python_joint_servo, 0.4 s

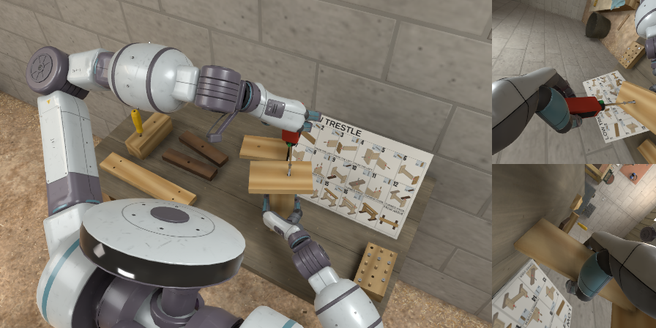R joints 51 41 -49 128 18 -18 -65, 635 44 127, 95 30 -1, -30 95 -2, 24, tips 22 28 150, 30 80 151, 7 66 151. L joints 149 46 -83 129 80 -63 -3, 602 12 503, 70 11 -70, -16 99 0, 35, tips 21 -30 153, 29 -85 154, 5 -85 155. Torso joints 409. Base. Camera -73 -300 1222, 53 36 -77, 51 -86 -4
right.servo_j([0.883, 0.718, -0.862, 2.241, 0.311, -0.309, -1.132])
right.gripper.move(0.024)
right.move_thumb(0.022, 0.028, 0.150)
right.move_index(0.030, 0.080, 0.151)
right.move_middle(0.007, 0.066, 0.151)
left.servo_j([2.597, 0.812, -1.444, 2.247, 1.392, -1.099, -0.051])
left.gripper.move(0.035)
left.move_thumb(0.021, -0.030, 0.153)
left.move_index(0.029, -0.085, 0.154)
left.move_middle(0.005, -0.085, 0.155)
torso.move(0.409)
base.move(0.000, 0.000, 0.000)

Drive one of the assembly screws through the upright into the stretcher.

right.servo_j([0.883, 0.717, -0.864, 2.240, 0.307, -0.309, -1.135])
right.gripper.move(0.010)
right.move_thumb(0.026, 0.071, 0.136)
right.move_index(0.029, 0.066, 0.148)
right.move_middle(0.007, 0.056, 0.148)
left.servo_j([2.589, 0.816, -1.446, 2.257, 1.381, -1.096, -0.045])
left.gripper.move(0.020)
left.move_thumb(0.025, -0.080, 0.132)
left.move_index(0.029, -0.051, 0.142)
left.move_middle(0.006, -0.068, 0.148)
